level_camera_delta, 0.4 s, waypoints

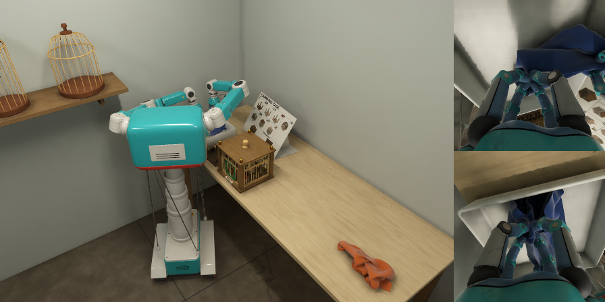R -111 1242 2172, 5 100 -7, -41 -5 -91, 2, tips 0 -8 121, 12 0 121, 0 8 122, -11 0 119. L -216 1247 2101, 28 96 1, 30 -10 95, 0, tips 0 10 122, 7 0 119, 0 -4 122, -10 0 121. Base. Camera 1353, -1 59 81, 100 2 0

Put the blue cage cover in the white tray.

R494507506501501501498t500518487i475500482m500472478r523500484 L493506505502500502499t500478485i479500484m500529475r527500480 B500500500
